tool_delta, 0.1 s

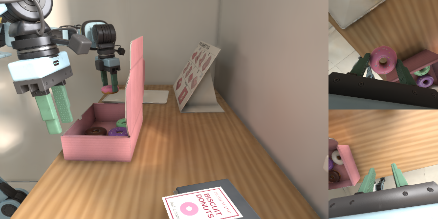R -193 177 409, 14 99 0, -3 0 -100, 40. L -220 255 944, 3 100 3, 68 0 -74, 64. Base. Camera 368, 0 35 94, 100 0 0

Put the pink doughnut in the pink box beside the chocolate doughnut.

R500500500 L466543499500500500499 B500500500
